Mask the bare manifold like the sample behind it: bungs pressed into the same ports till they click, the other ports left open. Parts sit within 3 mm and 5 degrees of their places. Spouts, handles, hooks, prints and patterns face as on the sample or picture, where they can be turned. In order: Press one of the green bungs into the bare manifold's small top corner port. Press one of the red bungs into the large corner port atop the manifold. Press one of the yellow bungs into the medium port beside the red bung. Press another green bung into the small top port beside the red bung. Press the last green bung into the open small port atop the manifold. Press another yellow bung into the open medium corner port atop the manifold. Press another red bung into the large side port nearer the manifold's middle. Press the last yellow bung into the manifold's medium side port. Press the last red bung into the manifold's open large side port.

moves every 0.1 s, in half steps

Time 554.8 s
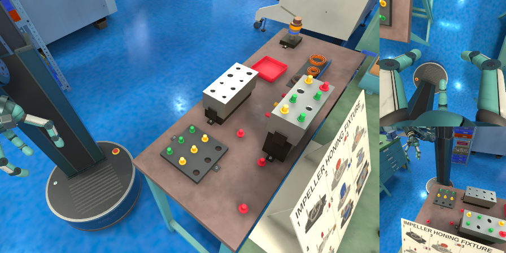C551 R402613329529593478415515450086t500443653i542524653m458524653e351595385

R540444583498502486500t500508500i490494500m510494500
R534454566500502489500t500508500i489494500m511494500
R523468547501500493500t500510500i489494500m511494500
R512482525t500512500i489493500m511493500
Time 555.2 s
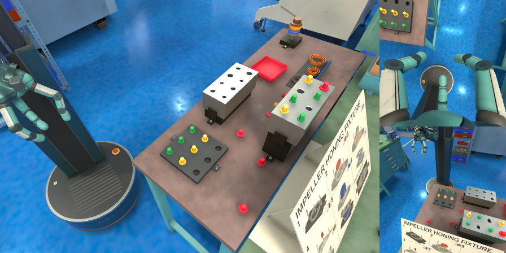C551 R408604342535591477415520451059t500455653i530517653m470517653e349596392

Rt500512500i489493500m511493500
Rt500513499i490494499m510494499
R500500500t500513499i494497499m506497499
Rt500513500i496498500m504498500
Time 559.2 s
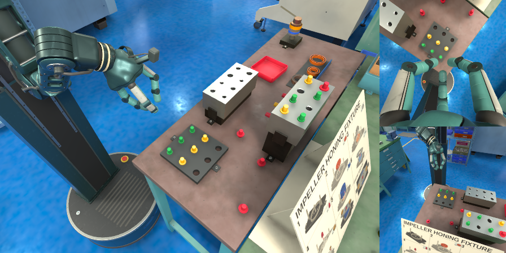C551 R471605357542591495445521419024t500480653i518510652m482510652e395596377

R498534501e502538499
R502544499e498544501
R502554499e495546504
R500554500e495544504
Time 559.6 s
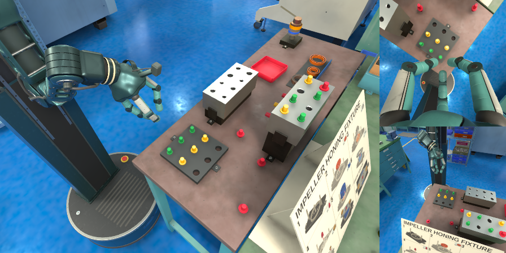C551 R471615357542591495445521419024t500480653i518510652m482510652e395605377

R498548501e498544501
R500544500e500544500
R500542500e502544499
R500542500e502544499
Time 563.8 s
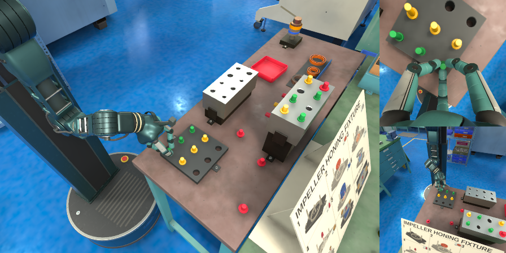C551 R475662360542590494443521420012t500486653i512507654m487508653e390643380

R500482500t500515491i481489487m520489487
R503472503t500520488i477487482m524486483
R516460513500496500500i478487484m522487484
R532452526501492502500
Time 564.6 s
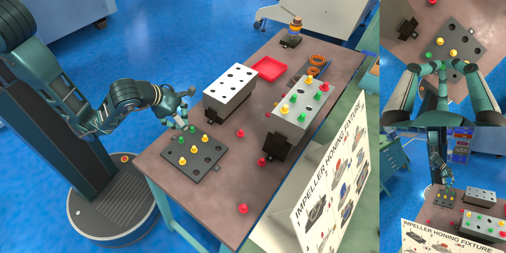C551 R488644371540592498453519414008t500488652i511506652m489506651e412641372

R582444564500476506500
R583446566500476506500
R586450567500476506500m521487485
R585454565499476509500t500519489i477486484m523487484
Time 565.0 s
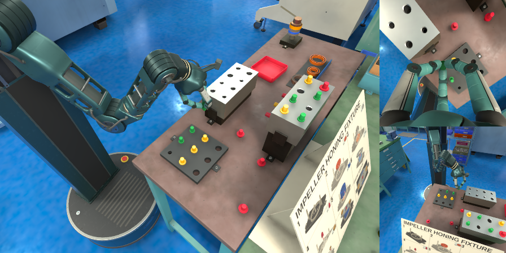C551 R508632386534594505469516406008t500488652i511506652m489506651e436632372

R579460561499478509500t500522487i474485480m525485481
R569470552500482506500t500524485i472483477m528483478
R551482540500488504500t500525484i470482476m529483476
R534492525501492502500i470482475m529483476
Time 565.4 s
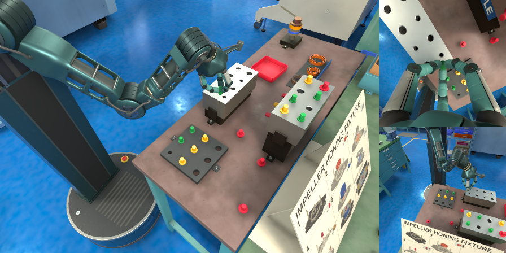C551 R521627396528596508479514403008t500489652i511506651m489506651e452620376

R518502512501496502500t500523485i473484478m527484479
R508508503t500518490i479487485m521488486
R502508499i479487485
Ri479487485
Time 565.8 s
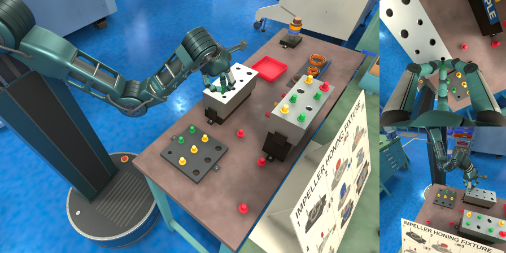C551 R522628397527596509480514403008t500488652i511506651m489506651e453619377

Ri479487485
R500500500
hold
R500500500
hold
R503502501
R507504501
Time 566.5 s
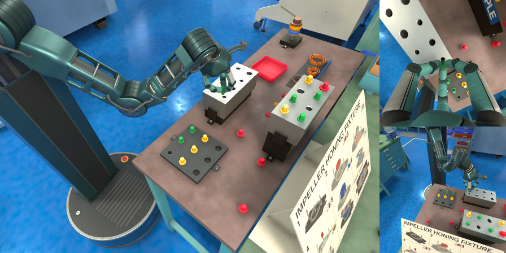C551 R523629397527596509480514403008t500488652i511506651m489506651e453619377

R508506503i479486484m521487485
R508508503i479486484m521487485
R505512502i479486485
R503516501i479486485
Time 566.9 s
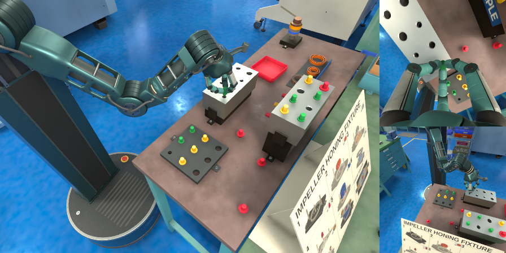C551 R524631398527596509480514403008t500488652i511506651m489506651e453619377

R500516500i479486485m521487486
R500516500i479486485m521487486
R500518500i479486485m521487486
R500522500499500503500i479486485m521487485
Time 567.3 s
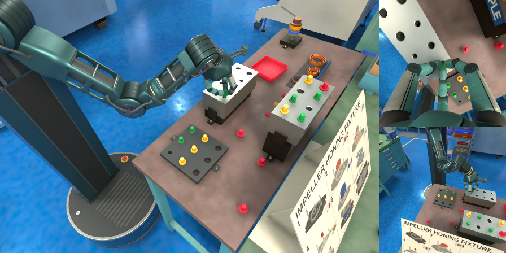C551 R524633398528596509480515403008t500488652i511506651m489506651e452620377

R500528500499500507500t500521488i476484482m523485483
R502532499499500507500t500523485i473483478m526484479
R500536500497500510500t500525483i471481475m528482476
R500538500t500525484m529483476
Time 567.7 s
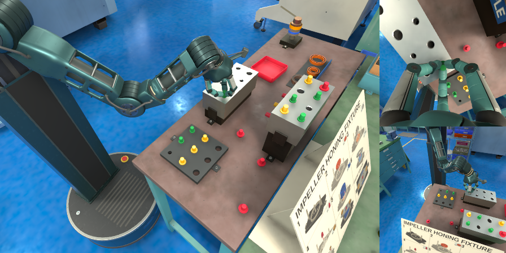C551 R524635398525596508480513403007t500489651i511506651m490506650e452619377

R502538499i470483476
R502536499499500507500
hold
hold
R500520500
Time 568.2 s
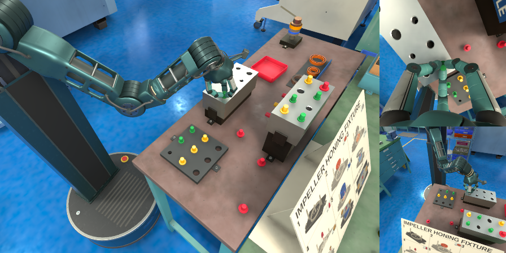C551 R524636398524597508480513403007t500489651i511506650m490506650e452619377

R500510500t500519489i476486484m523487484
R503506501t500507497i491495496m508495496
R500502500t500499500i500500501m499500500
R500498500t500499500i501500500
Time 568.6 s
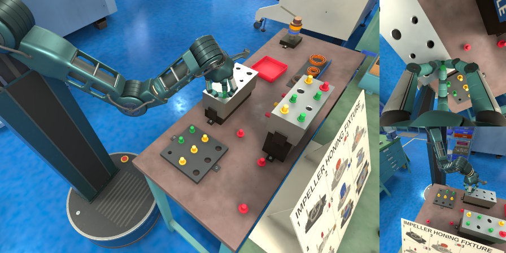C551 R524635398523597507479512403010t500487652i512507652m488507651e453619377

R498494501t500499499i501501499m499500499
R496482500t500499499i501501499m499501499
R494470496t500497499i502501499m498501499
R499464487501500497500
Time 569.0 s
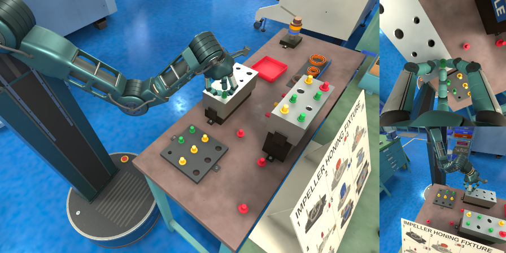C551 R524633398522597507479512403013t500486651i514508651m487507651e454618377

R505470476500502496500t500497501i502501501m498501501
R517486463501504493500t500497501i502501501m497502501
R526504453501504493500t500497501i502501501m497502501
R530528447501504493500t500498501i502501501m498501501
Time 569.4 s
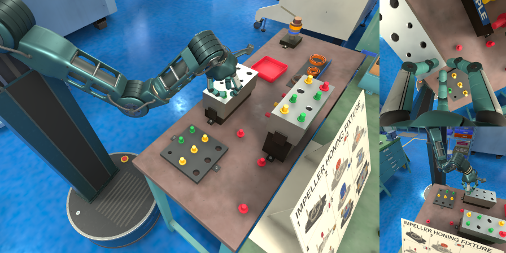C551 R526629391526596508478514403021t500481652i516509652m484509651e455616373

R529546445503506492500
R527566450501506493500
R526576457501506493500
R522582469500504494500
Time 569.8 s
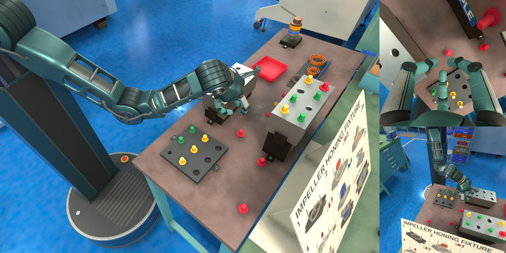C551 R532641381531595508475516405023t500480652i517510652m483510652e452619369

R518578475500504496500
R514566486
R510548492501502497500
R507530497
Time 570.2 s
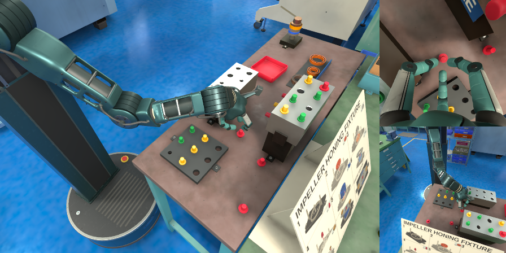C551 R536655377533594508474517405023t500480652i517510652m483510652e449621368

R504518500
R503508501
hold
R500502500
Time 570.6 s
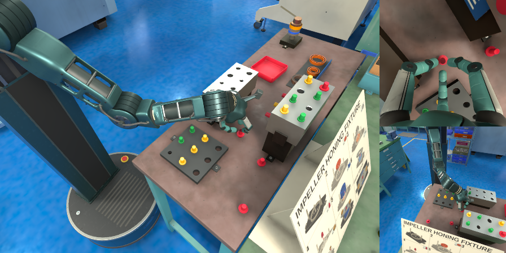C551 R536657377534594508473518405023t500480652i517510652m483510652e449621368

hold
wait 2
R503510501
R506520500498502501500
R509526501
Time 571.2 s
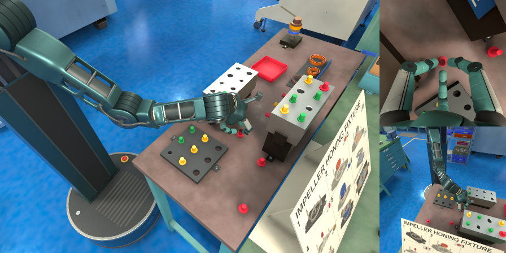C551 R537660377534594507473517405023t500480652i517510652m483510652e449621368

R510524503t500503500i498499500m501499500
R505518502t500505500i496498500m503498500
R504510500t500505500
Rt500505500i496498500m503498500
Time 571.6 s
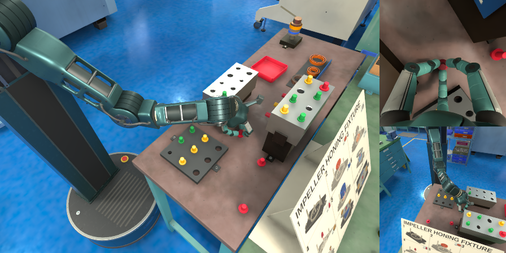C551 R539663377534594507472517405015t500485652i514508652m486508652e450621368

Rt500505500i496498500m503498500
R500496500t500505500i496498500m503498500
R500492500t500504498i494497497m505497498
R500482500t500514492i481489488m518490489
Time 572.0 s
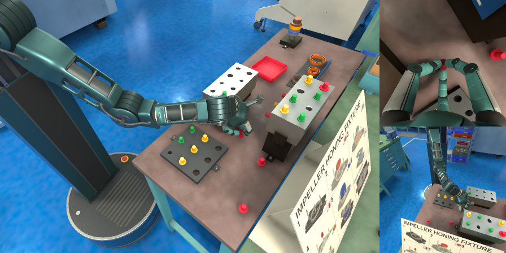C551 R539662377534594507473517405010t500488653i512507653m487507652e450621368

R501468502t500523485i471483477m528484478
R505444513t500525483i469482474m531482474
R511424528501498502500
R520412548499498503500
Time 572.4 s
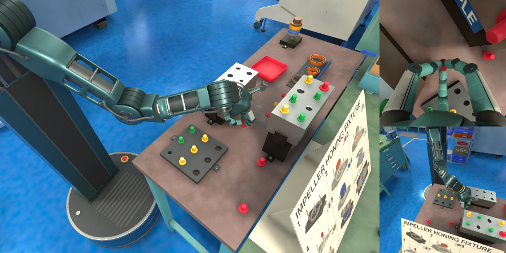C551 R540650381533594507473517405007t500490651i511506652m488507651e453618369

R526412563500500504500
R528420579498502505500t500523485
R527430593499506507500
R523444603499508507500
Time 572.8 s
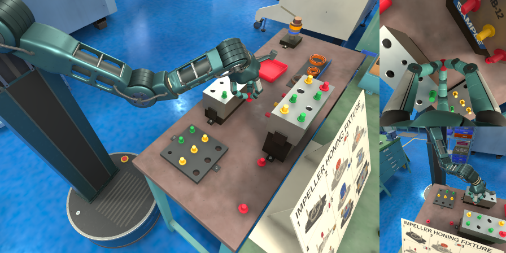C551 R546634398529596505470514406007t500490651i511506652m488507651e462609377

R520454608500508506500
R516466612500508506500
R513472611499506507500
R508484594499506507500
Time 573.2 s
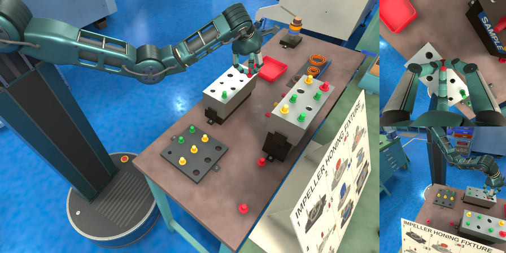C551 R549627421524597503465511407007t500490651i511506652m488507651e467599390

R507494571
R504504537
R503508514
hold
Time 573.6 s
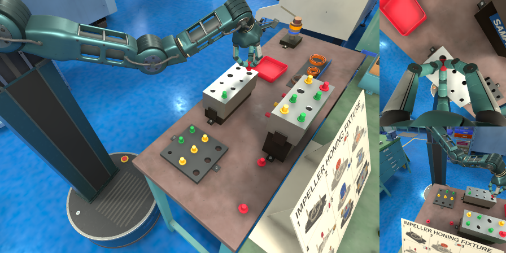C551 R549628428523597502463511408007t500490651i511506652m488507651e468594396

R501504497
hold
hold
hold
R503502501500500504500
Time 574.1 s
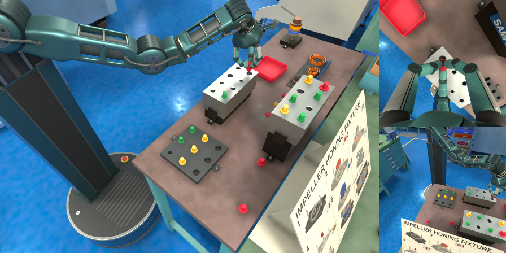C551 R550629428523597503463511408007t500490651i511506652m488507651e468594396

R507504501499500507500
R508506503499500507500
R507510501498500505500
R503514503
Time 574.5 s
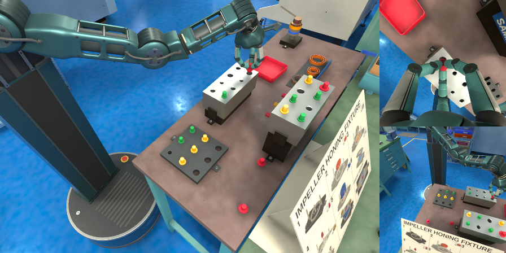C551 R551630428518598502463508408007t500490651i511506652m488507651e471589396

R503514501
R500516500i469484475m531483475
R502516499501500502500i469484475m531483475
R502518499i469484475m531483475
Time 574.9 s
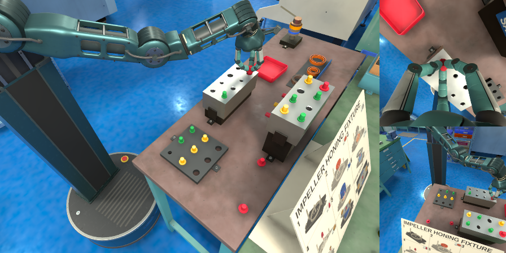C551 R551633429518598502463508408007t500490651i511506651m488507651e471588396

R499520498499500503500i469484475m531483475
R497528499i469484475m531483475
R500534500500500504500i469484475m531483475
R501536497499500507500i469484475m531484475
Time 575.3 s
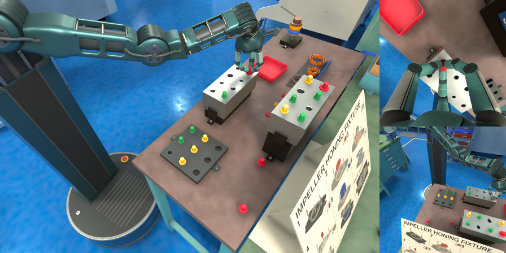C551 R551635429518598502463508408007t500490651i511506651m489507651e471587397

R499540498499500507500t500523484m529483476
R499540498
hold
hold
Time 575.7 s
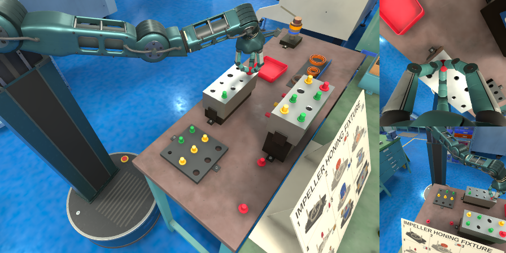C551 R551635429517599502463508408007t500490650i511506651m489507650e472585397

R499542498
R499546498
hold
hold
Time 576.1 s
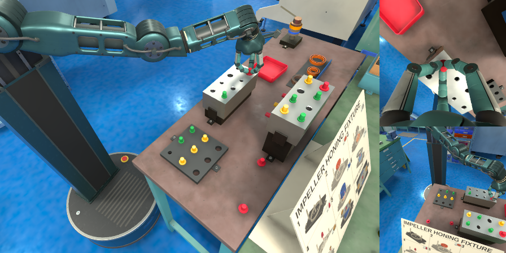C551 R551636429516599502462508408007t500491650i510506650m488507650e472584397

R499526498
R500514500t500518490i476486484m523487485
R500508500t500506497i491495496m508495496
R500502500t500499500i499500500m501500500
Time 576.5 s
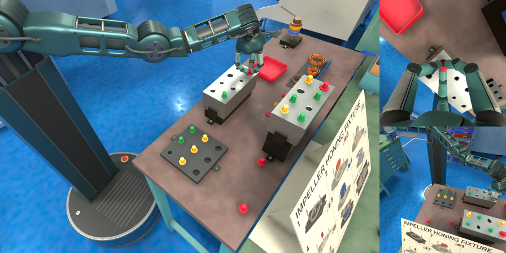C551 R551636429515599501462507408008t500490651i511506651m488507651e472585397

R500500500i501500500m500500499
R498494501t500499499i501501499m499500499
R498482501t500499499i501501499m499501499
R493468499t500498499i501501499m498501499
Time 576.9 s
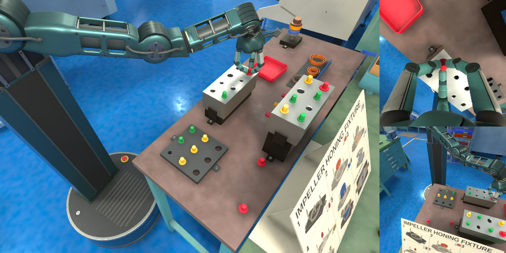C551 R551635429514599501462506408013t500487650i513508651m486508650e472585397

R479456485503500501500
R462456466503498501500t500496501i502501501m499501501
R444466443503496503500t500496502i503502501m499501502
R429480427t500496502i503502501m499501502
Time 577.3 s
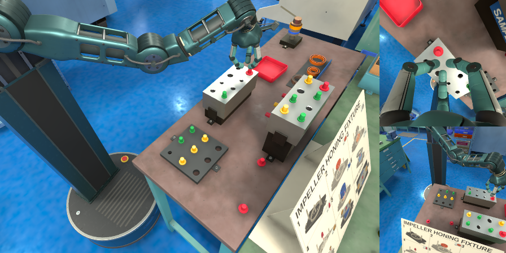C551 R546626424515599503463508407017t500484650i514508651m484509650e469594393

R419494419503498501500t500497501i502501501m499501501
R413502419504498498500i501501501
R409510420502500495500
R409518420503504490500
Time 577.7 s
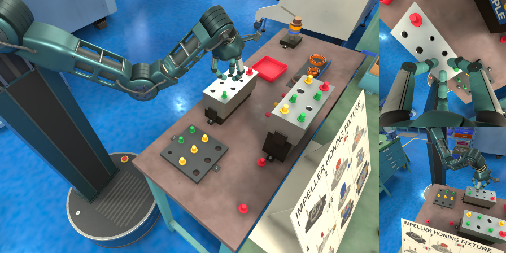C551 R527625406517598505465511407022t500481652i517510652m483510652e459611383

R415532420501506487500t500499501
R424546419501508487500
R434560419499508487500
R446570421497508488500
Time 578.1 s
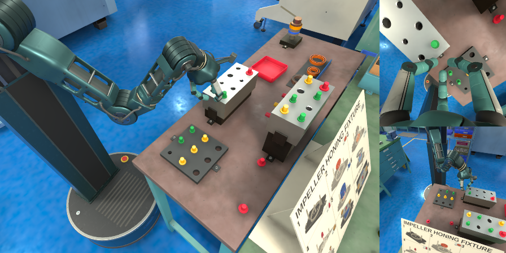C551 R513632392526596506462516409023t500480653i517510653m483510652e442628374

R458580424498508490500
R465584430499508492500
R474578442498508494500
R484564457
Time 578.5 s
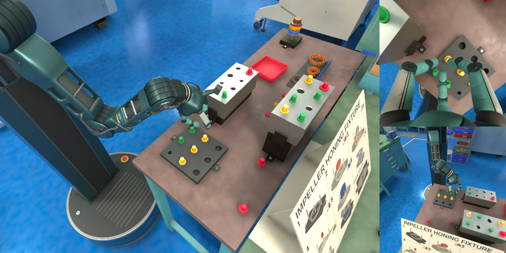C551 R504650375534594503457518411023t500480653i517510653m483510652e425637371

R495542476
R501524491
R504510500
R503504501
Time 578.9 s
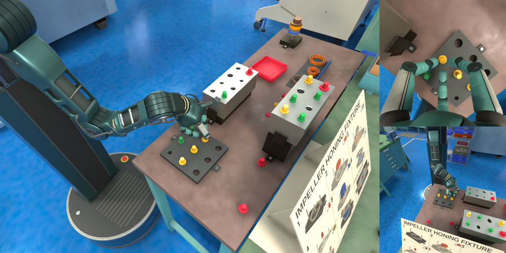C551 R504656372534594502457517411023t500480653i517510653m483510652e421638370

hold
hold
R503510503
R508520503499500498500
R510526503
